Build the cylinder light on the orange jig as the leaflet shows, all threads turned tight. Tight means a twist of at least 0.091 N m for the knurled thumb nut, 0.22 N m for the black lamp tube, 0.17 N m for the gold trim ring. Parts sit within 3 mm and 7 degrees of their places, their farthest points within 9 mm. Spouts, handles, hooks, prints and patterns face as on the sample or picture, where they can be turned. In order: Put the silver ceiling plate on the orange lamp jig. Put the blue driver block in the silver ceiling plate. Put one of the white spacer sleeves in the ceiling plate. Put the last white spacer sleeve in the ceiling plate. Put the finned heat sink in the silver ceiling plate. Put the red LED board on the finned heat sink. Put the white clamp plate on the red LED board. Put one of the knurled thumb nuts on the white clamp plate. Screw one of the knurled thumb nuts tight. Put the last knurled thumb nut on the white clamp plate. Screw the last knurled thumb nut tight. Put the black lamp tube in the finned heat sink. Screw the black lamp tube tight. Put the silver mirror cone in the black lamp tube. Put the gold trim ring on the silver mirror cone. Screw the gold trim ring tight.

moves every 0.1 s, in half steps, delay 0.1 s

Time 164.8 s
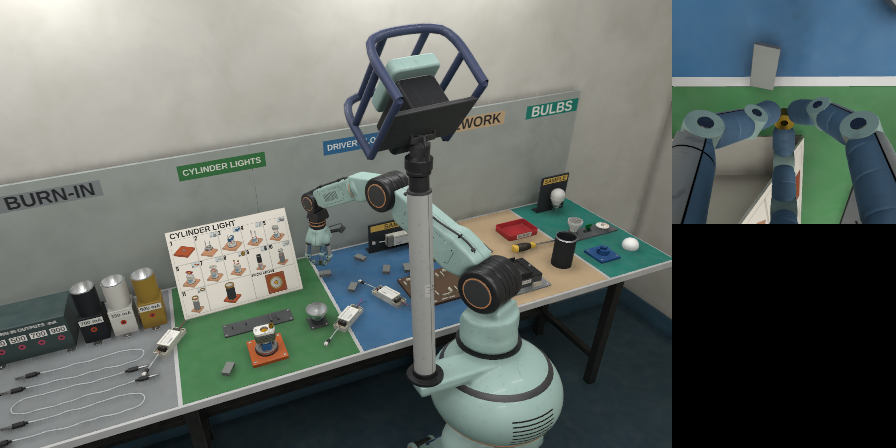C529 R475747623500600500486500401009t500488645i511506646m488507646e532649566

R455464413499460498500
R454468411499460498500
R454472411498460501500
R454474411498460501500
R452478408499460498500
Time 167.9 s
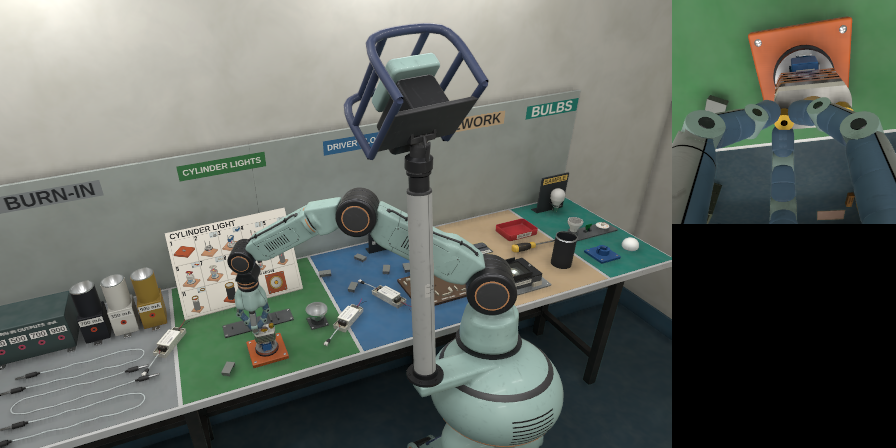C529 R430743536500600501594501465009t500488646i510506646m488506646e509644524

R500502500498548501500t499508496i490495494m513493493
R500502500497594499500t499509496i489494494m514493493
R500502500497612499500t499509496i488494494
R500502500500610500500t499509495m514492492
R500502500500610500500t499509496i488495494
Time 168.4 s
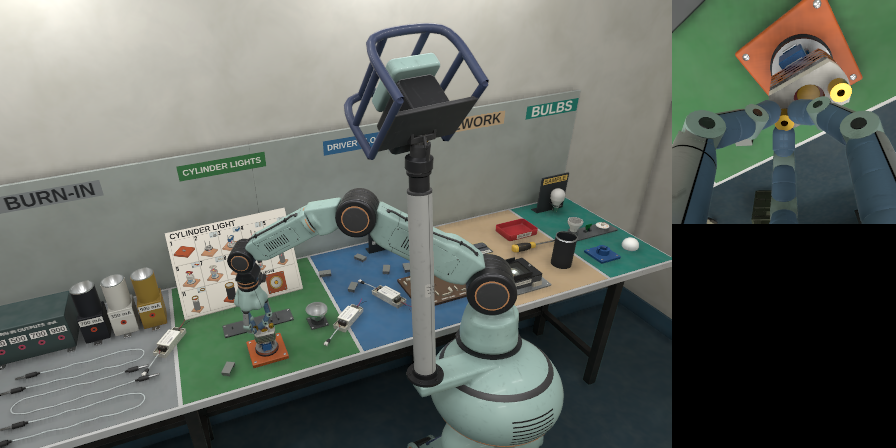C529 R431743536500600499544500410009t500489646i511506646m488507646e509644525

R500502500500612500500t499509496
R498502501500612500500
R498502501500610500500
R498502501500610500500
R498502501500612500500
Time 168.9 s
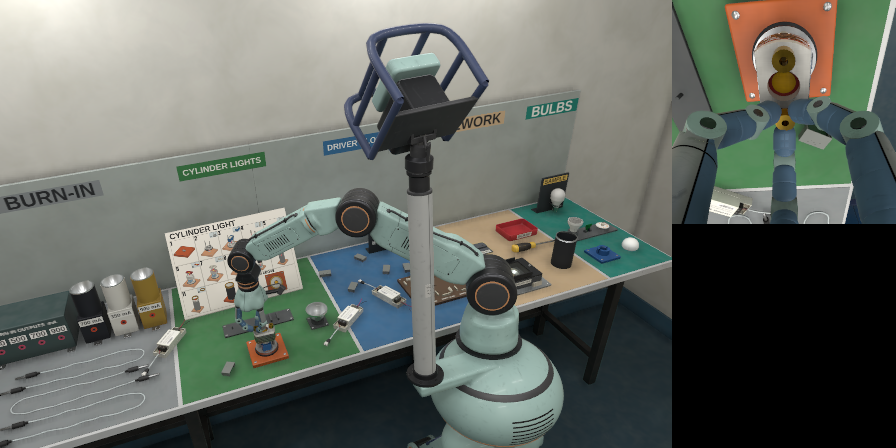C529 R431743536500600500453500412009t500489646i511506646m489507646e509644525

R498502501500612500500
R498502501500610500500t499508496i487496493m513490492
R498502501501610502500
R498502501501612502500
R499502503500610500500
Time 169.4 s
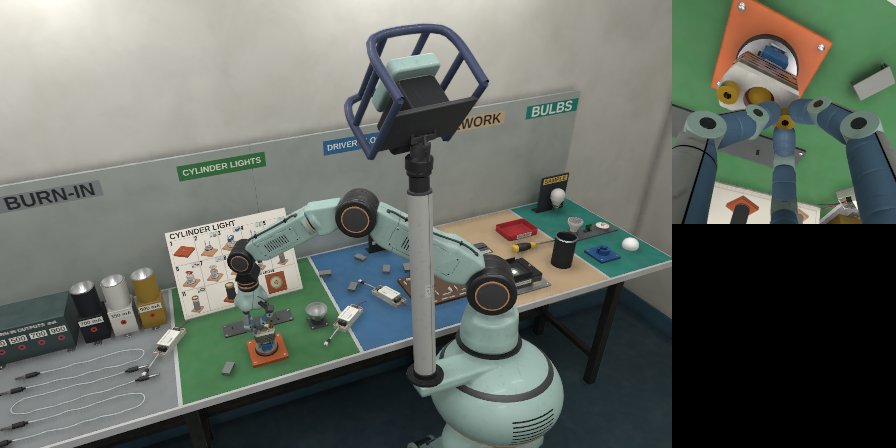C529 R431743536500600500400500497009t500489646i511506646m488506646e509644524

R499502503498612501500
R499502503500612500500
R499502503500610500500
R499502503500610500500
R499502503501612502500
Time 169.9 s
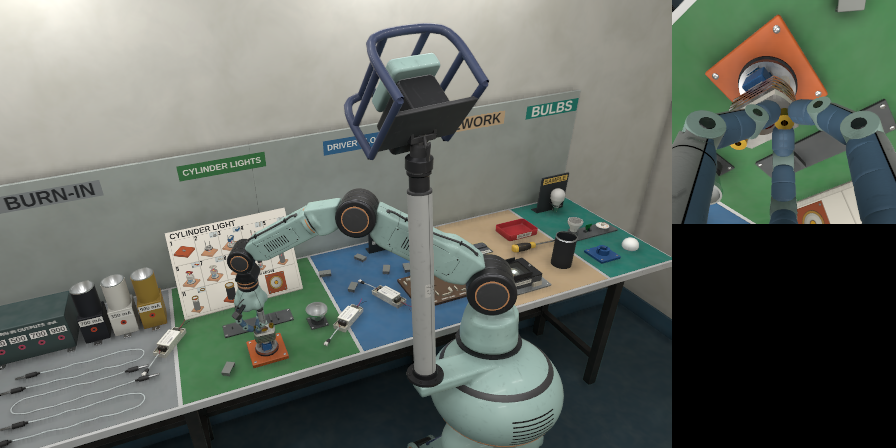C529 R431743536500600499447501585009t500488646i511506646m488506646e509644525

R499502503501612502500
R501502502500612500500t499510495i488496494m513492492
R501502502500612500500
R499502503500612500500
R501502502500612500500
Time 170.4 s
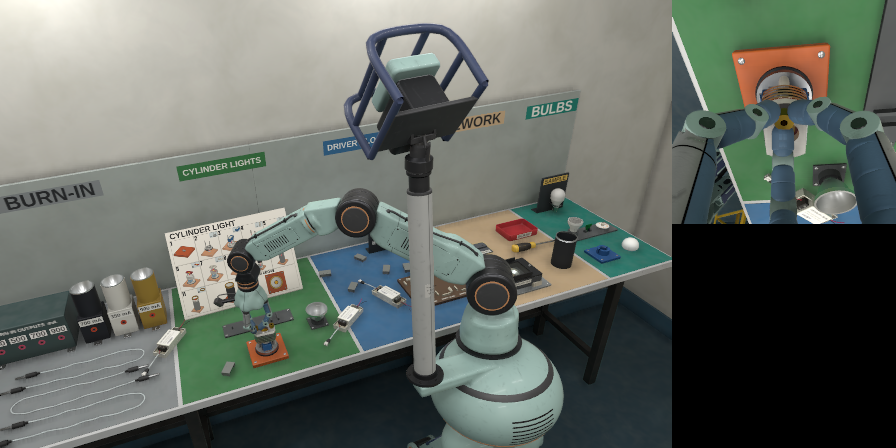C529 R430743536500600499548501587009t500488646i511506646m488506646e509644525

R501502502500610500500
R501502502500612500500
R501502502500604500500t499507496i491497496m510494495
R500502500500564500500t500502499i497499499m504498499
R500502500500524500500t500499500i501500500m499500500
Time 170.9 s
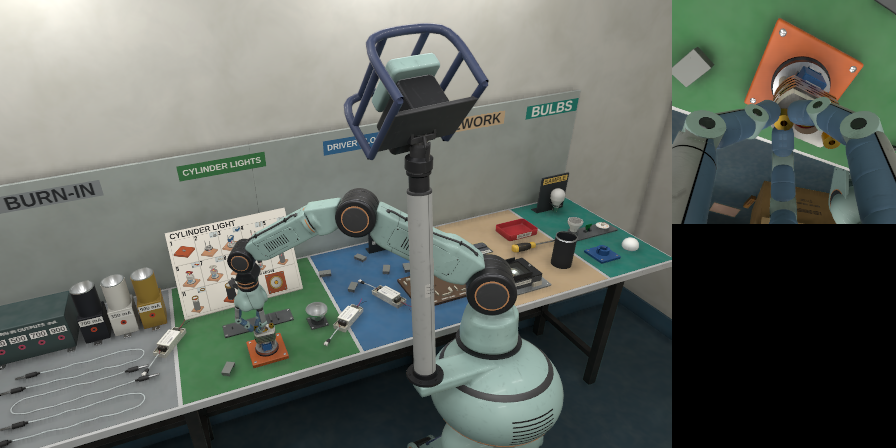C529 R430743536500600499600500509009t500488646i510506646m488506646e509644525

Rt500497500i503502500m498501500
Rt500495500i504503500m496502500
Rt500493500i506504500m495504500
hold
R500498500m498502500
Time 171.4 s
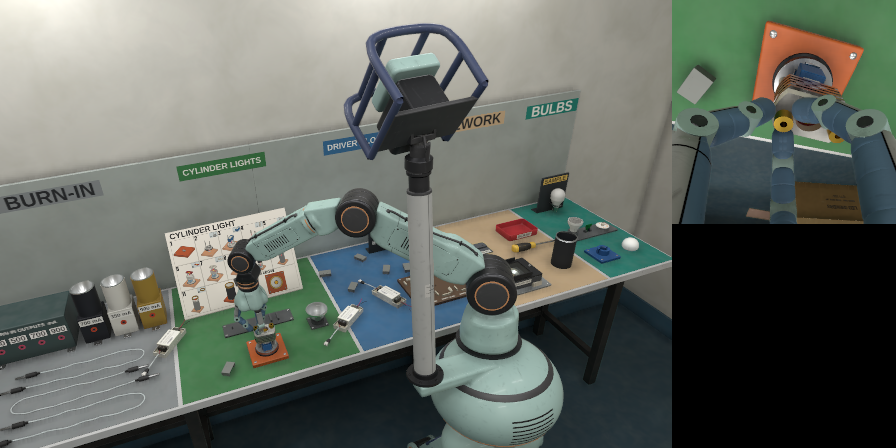C529 R431744536500600499600500505023t500480646i516509646m483510646e509644525

hold
R500498500
R501498497500492500500
R501498497500452500500
R500498500500412500500
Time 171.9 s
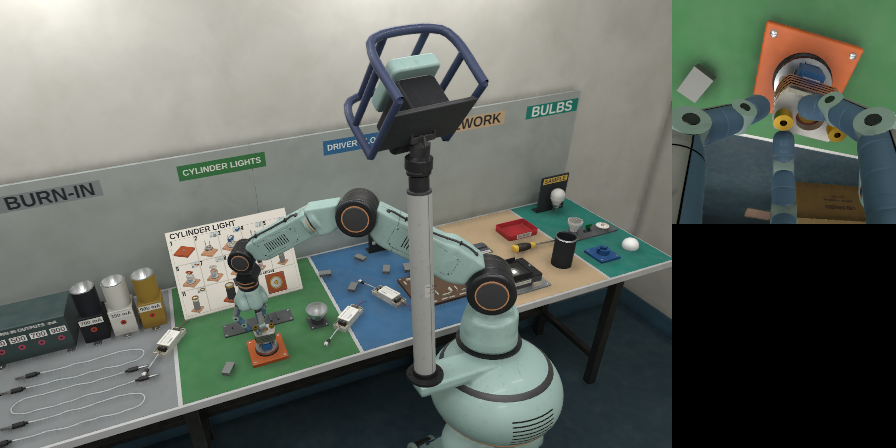C529 R431743536500600499599500512025t500479646i518510646m482510646e509644525

R500500500500394500500
R500500500500390500500
R500500500500388500500
R500500500500388500500
R500500500500388500500
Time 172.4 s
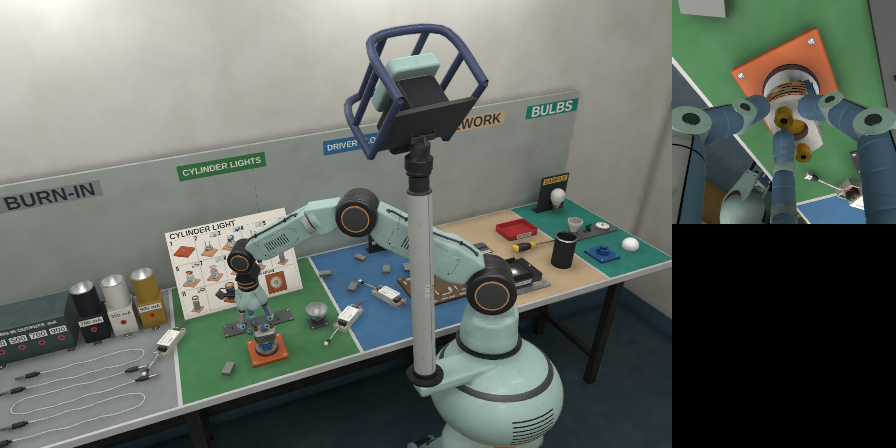C529 R431743536500600499542501591025t500479646i518510646m482510646e509644525

R500500500500388500500
R500500500500388500500
R500500500500390500500
R500500500500388500500
R500500500500386500500
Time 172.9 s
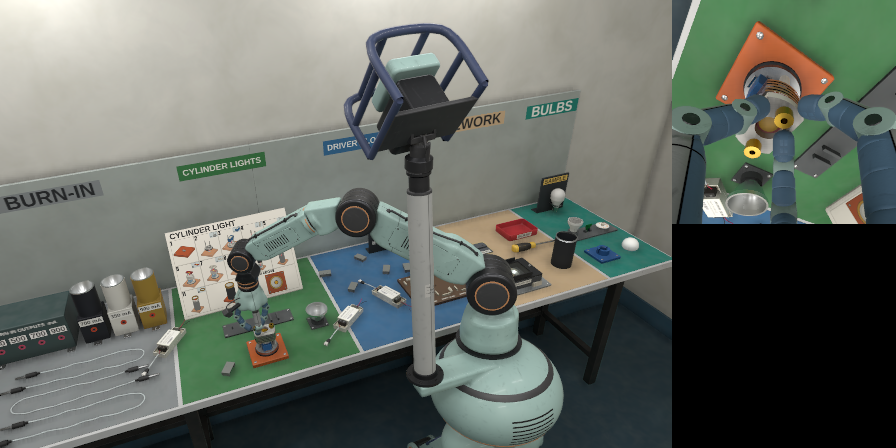C529 R431743536500600499434500575025t500479646i518510646m482510646e509644524

R500500500500388500500
R500500500500388500500
R500500500500388500500
R500500500500390500500
R500500500500390500500
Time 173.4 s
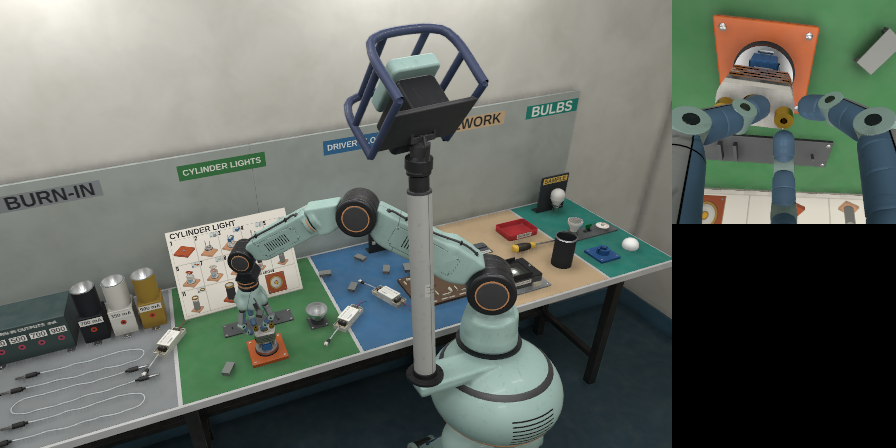C529 R431743536500600499401500490025t500479646i518510646m482510646e510644525

R500500500502388499500
R500500500502386499500
R500500500500386500500
R500500500500388500500
R500500500500388500500
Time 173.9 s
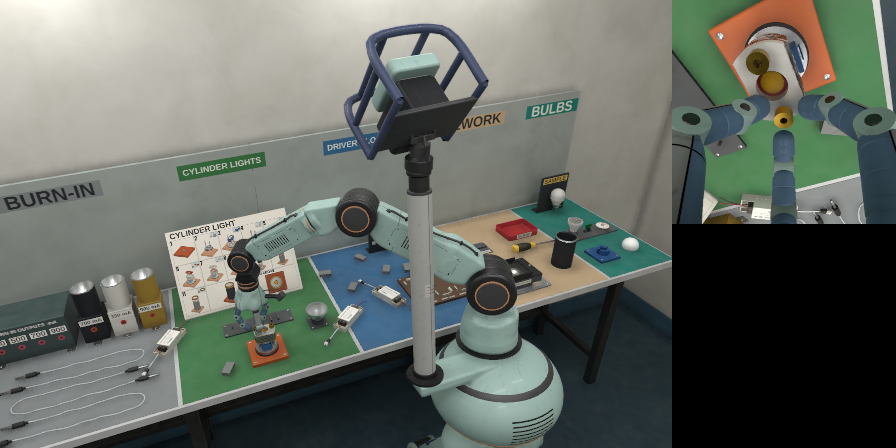C529 R431743536500600499470499405025t500479646i518510646m482510646e509644524

R500500500500388500500
R500500500500388500500
R500500500500390500500
R500500500500388500500t500504500i497498500m504498500
R500500500500386500500
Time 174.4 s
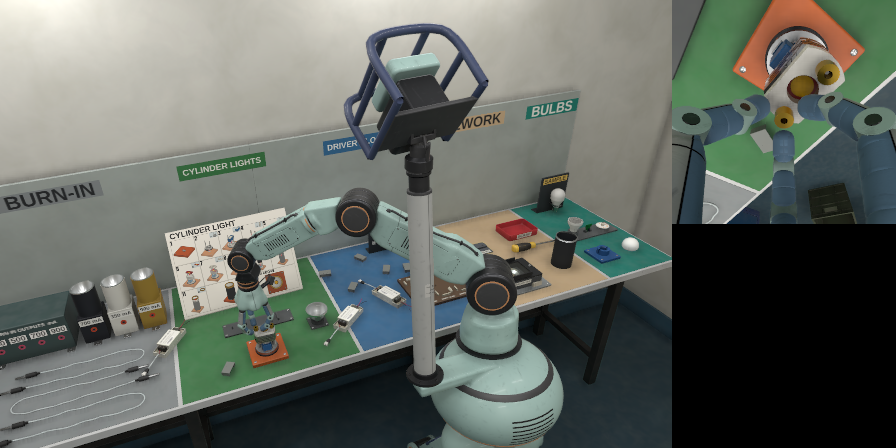C529 R431743536500600499560499420025t500479646i518510646m482510646e509644525

R500500500500396500500t500504500m504498500
R500500500501436502500t500504500i497498500m504498500
R500500500501476502500t500504500i497498500m504498500
R500500500i497498500
Rt500501500i499500500m501499499
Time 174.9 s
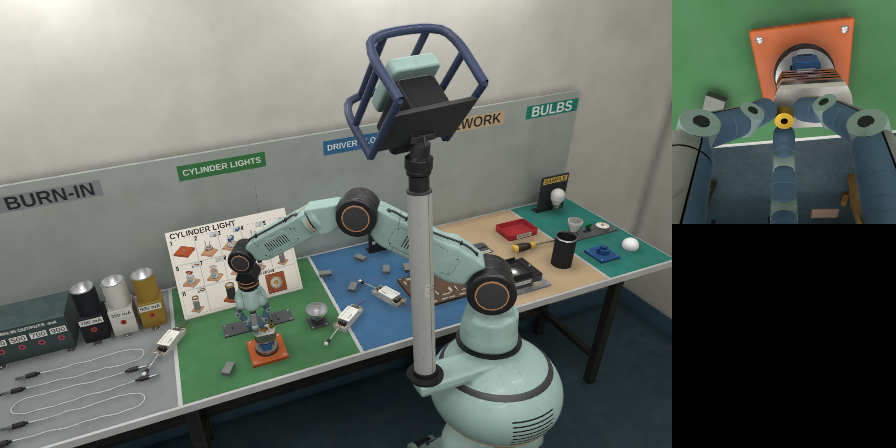C529 R431743536499600499595500469014t500486646i513508646m487507647e510644524

R500502500500508500500t500503498i496498498m505497497
R500500500500548500500t500504498i495497497m506496496
R500500500500590500500t500505497i494496496m508496496
R500500500500608500500t500506497i493496496m508495496
R501500502500610500500i491496495m509494495
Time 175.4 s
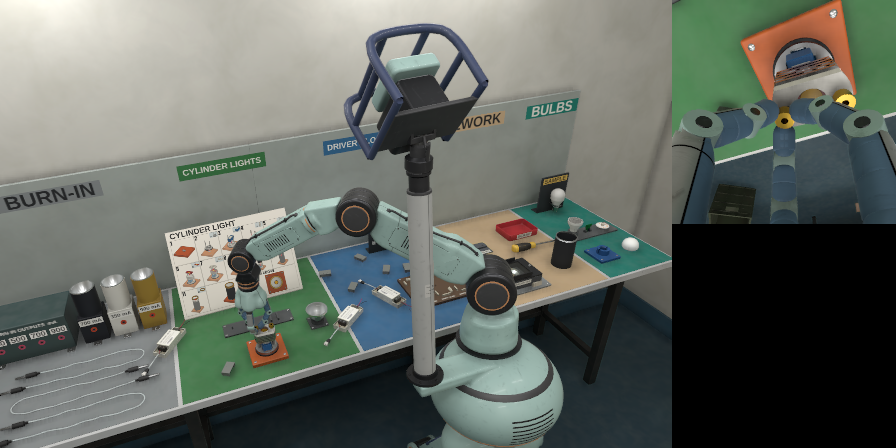C529 R431743536500600500572500431011t500487646i512506645m489507646e510644524

R501500502500614500500t500507497i490496495m509493495
R500500500500614500500t500508496i489495494m511493494
R500500500498612501500
R500500500498614501500t500508496
R500498500500614500500m510494494
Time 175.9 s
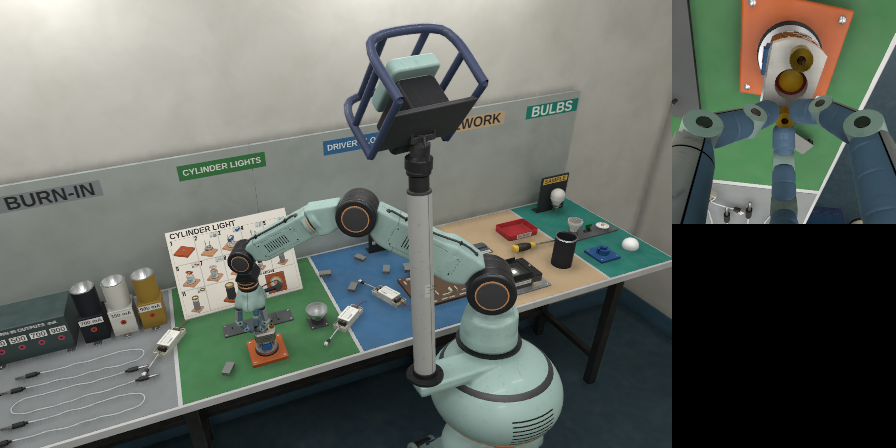C529 R430743536499600500465499406009t500488645i512506645m490506645e510644525

R500498500499612498500
R500500500498612501500
R500500500500614500500
R502498499500612500500
R500500500500612500500
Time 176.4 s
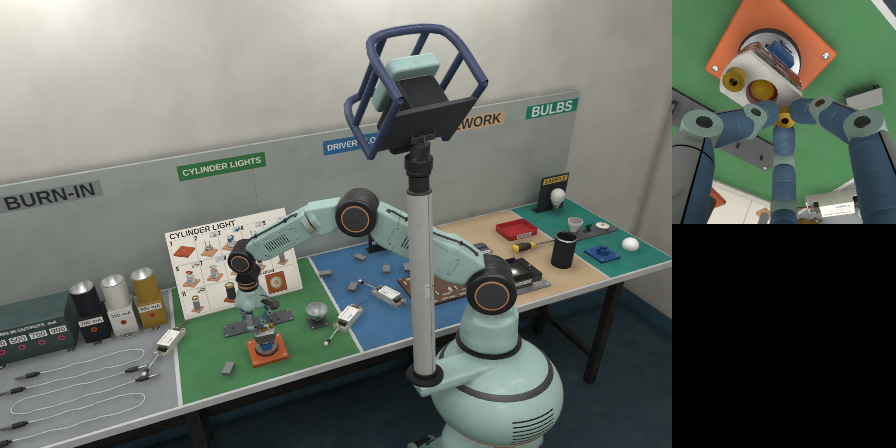C529 R431743536500600500403500475009t500488645i512506645m490506645e509644524

R500500500500612500500
R500498500500612500500
R500498500498612501500
R500500500499612503500
R500500500501614502500
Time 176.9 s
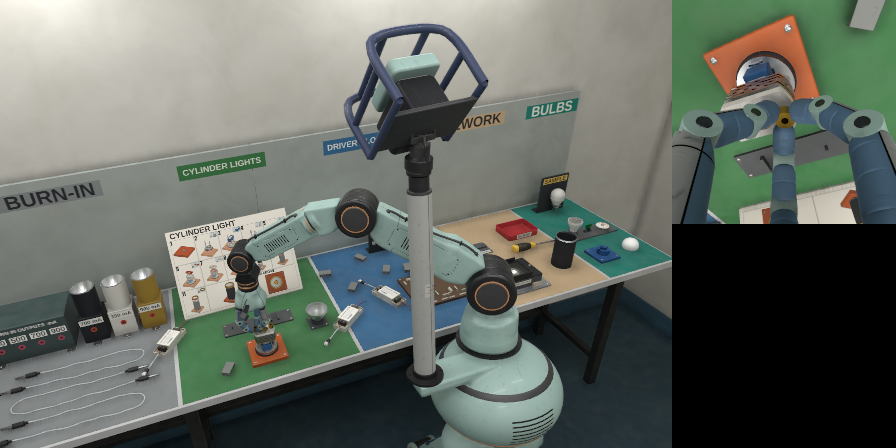C529 R431743536500600499438500579009t500488645i512506645m490506645e509644525

R500498500500612500500
R500500500500612500500
R500500500500610500500
R500500500500614500500
R498500501500614500500
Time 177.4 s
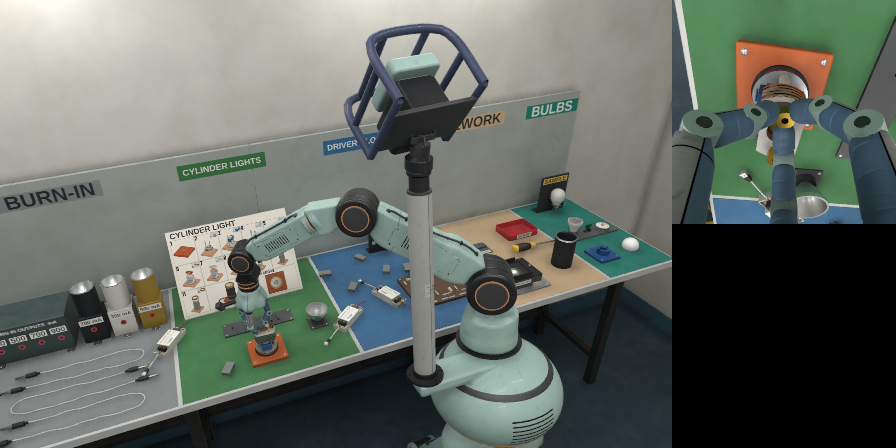C529 R431743536500600500528500596009t500488645i512506645m490506645e509644524

R498500501500610500500
R500500500500614500500
R501500502500614500500
R501500502501606502500t500506497i491496496m508495496
R500500500501564502500t500502499i497499499m503498499
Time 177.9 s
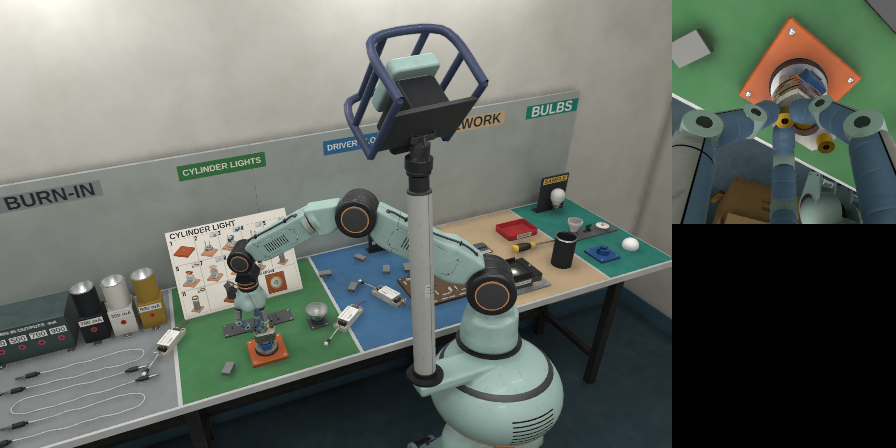C529 R431743536500600499597500524009t500488645i512506645m489506645e509644525

R500500500500524500500t500499500i501501500m499501500
Rt500497500i503502500m497502500
Rt500496500i504502500m497502500
R500500500500500500500
Ri501500500
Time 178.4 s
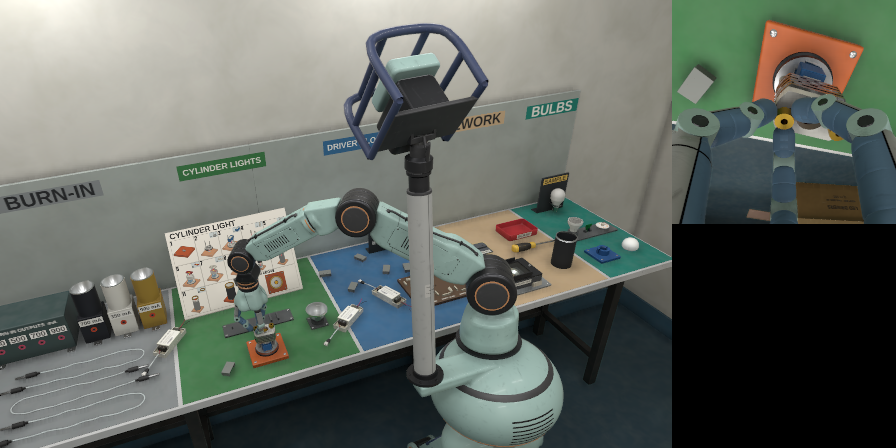C529 R431743536500600500600500504017t500484646i515508645m486508646e509644524

Rt500498500i501501500m498501500
Rt500498500m497501500
Rt500497501i501502501m497502500
R500500500500492500500
R500500500500454500500i501501501
R500500500500412500500
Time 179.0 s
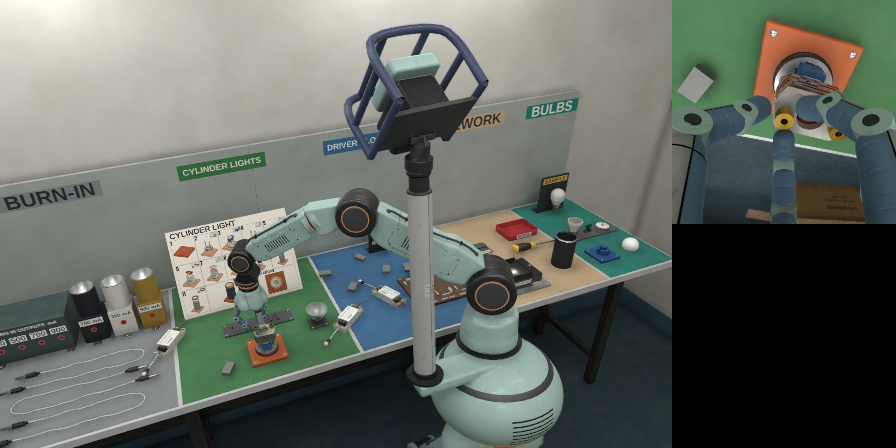C529 R431743536500600500599500511024t500480646i517510646m483510646e509644524

R500500500500392500500
R500498500500386500500
R500498500500390500500
R500500500500388500500
R500502500500386500500
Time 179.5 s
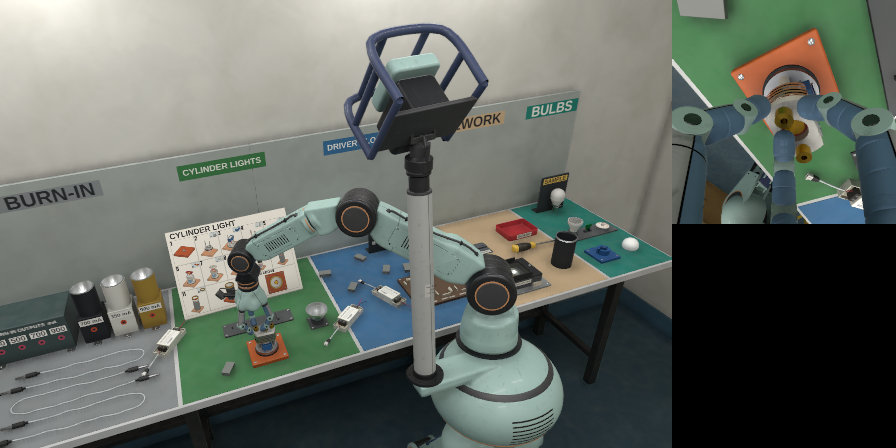C529 R431743536500600499533501594024t500480647i517510647m483510646e509644524

R500500500500390500500
R500500500500388500500
R500500500500388500500
R500500500502386499500
R500500500502388499500
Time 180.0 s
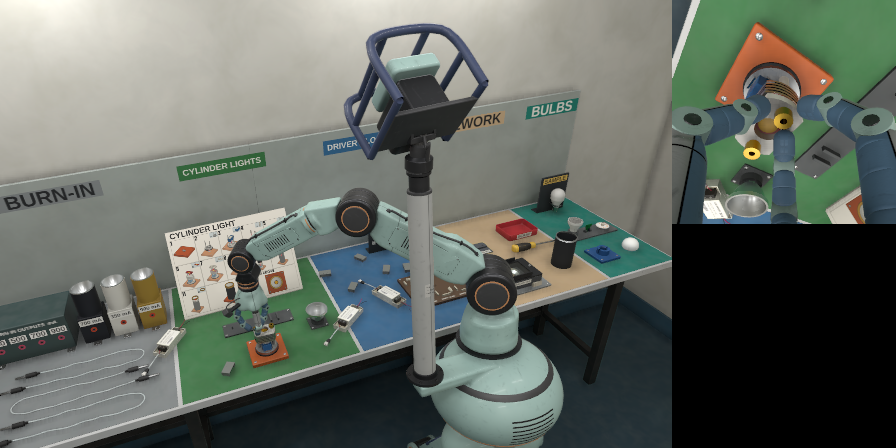C529 R431743536500600499443500582024t500480647i517510647m483510646e509644524

R500500500500388500500
R501500502500390500500
R501500502500388500500
R500500500499388498500
R499500498502388499500
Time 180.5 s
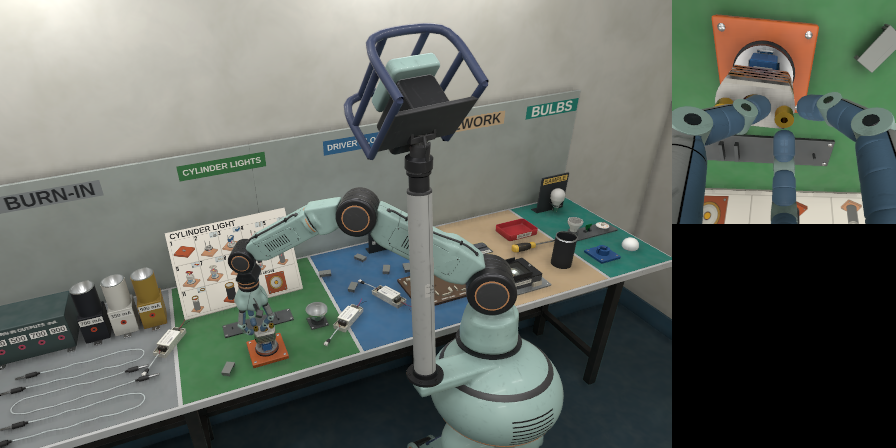C529 R431743536500600499400500491024t500480647i517510647m483510646e509644525

R500500500500388500500
R500500500500386500500
R500500500500388500500
R500500500500388500500
R500500500500390500500
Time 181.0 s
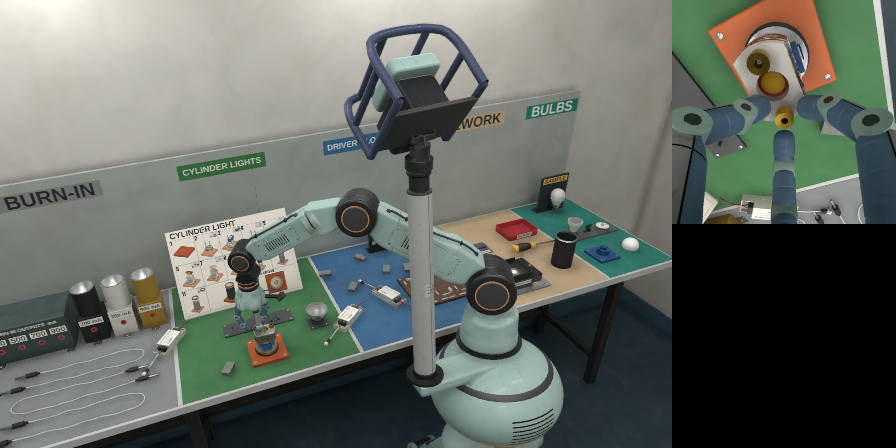C529 R431743536500600499459499409024t500480647i517510647m483510646e509644525

R500500500502386499500
R500500500502388499500
R500500500500390500500
R500500500500388500500t500505500i496498500m503498500
R500500500500388500500
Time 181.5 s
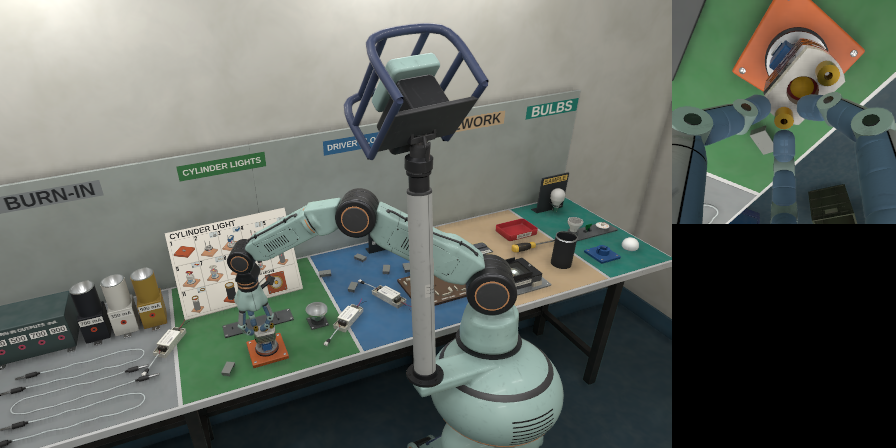C529 R431743536500600500559499419024t500480647i517510647m483510646e509644524

R500500500500394500500t500505500i496497500m503498500
R500500500500434500500t500504500i496497500m504498500
Rt500503500i497498500m504498500
R500500500500496500500t500501500i499500500m500499500
Rt500504498i495497497m504498498
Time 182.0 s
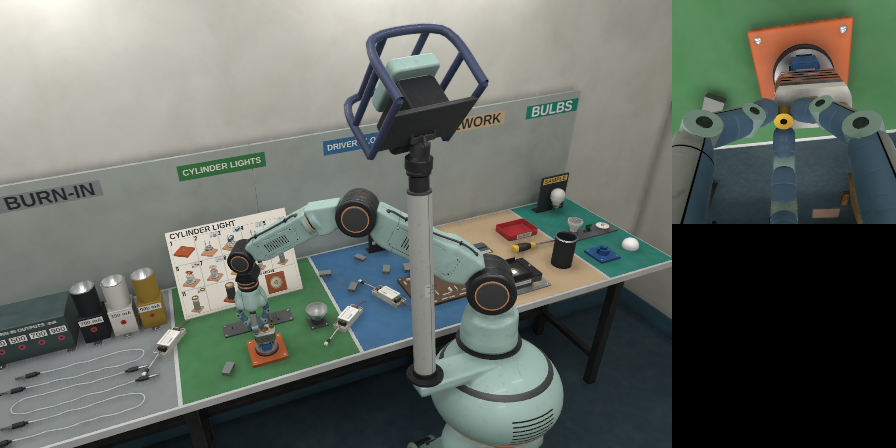C529 R431743536500600500595500468013t500486647i512507647m487508646e509644524

Rt500507496i491495494m507496495
R500500500500508500500i491495495m507496496
R500500500500548500500t500507497m508495496
R500500500500590500500t500507497i491495496
R500498500500606500500t500508497i490494495m509494496
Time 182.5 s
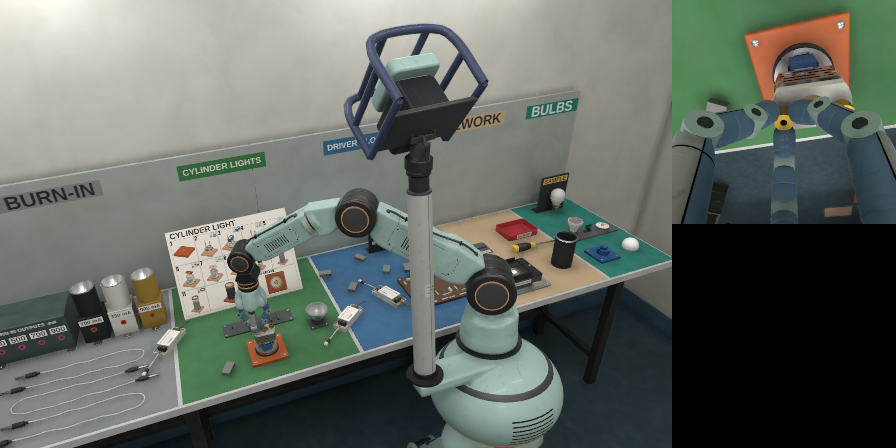C529 R431743536500600500584499445010t500488646i511506646m488507645e509644525

R500498500501610502500t500509496i489494494m510493495
R500500500501610502500t500510495i487493493m511492493
R500500500498610501500
R500500500498610501500t500509495i488494493
R500500500500614500500m510493494
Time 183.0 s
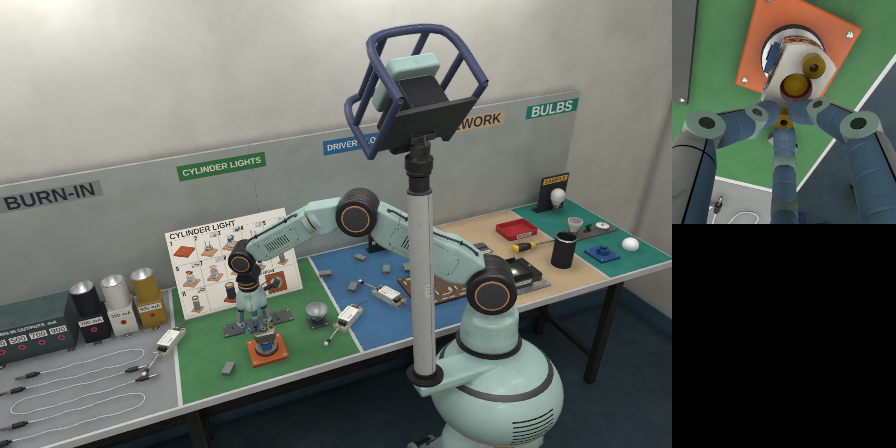C529 R431743536500600499495499400009t500488646i511506646m489507646e510644525

R500500500500612500500
R500500500500614500500
R500500500500612500500i487494493m511492493
R500500500498612501500
R500500500498614501500
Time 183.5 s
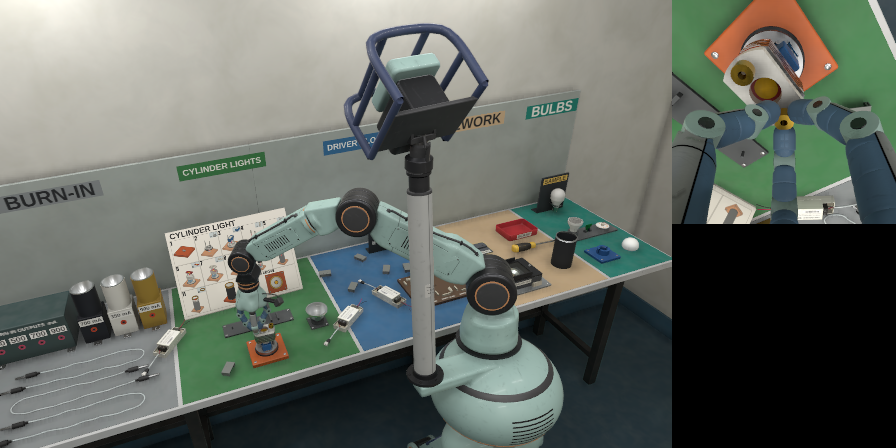C529 R431743535500600500407500464009t500488646i511506646m488507646e510644524

R499500503500614500500
R498500501500614500500
R500500500500610500500
R501500502498612501500
R501500502498614501500
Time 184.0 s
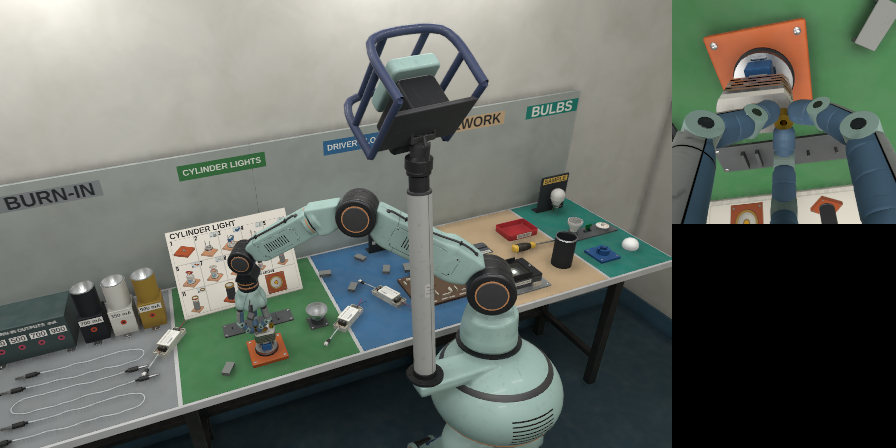C529 R431743535500600500417500556009t500488646i511506646m488507645e509644524

R500500500500612500500
R500500500500612500500
R500500500500614500500
R501500502500610500500
R502500499500612500500
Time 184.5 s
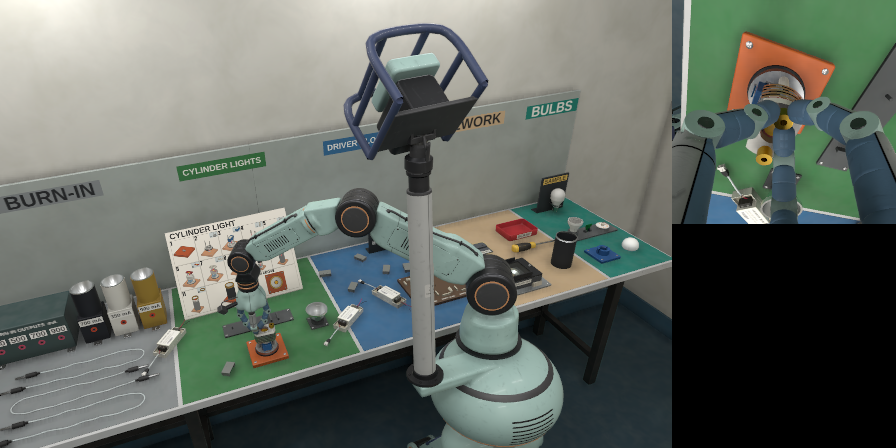C529 R431743536500600500508500600009t500488646i511506646m489507645e509644525

R502500499500612500500
R500500500500614500500
R500500500500614500500
R500500500500614500500
R500500500500606500500t500508496i491495495m508494495
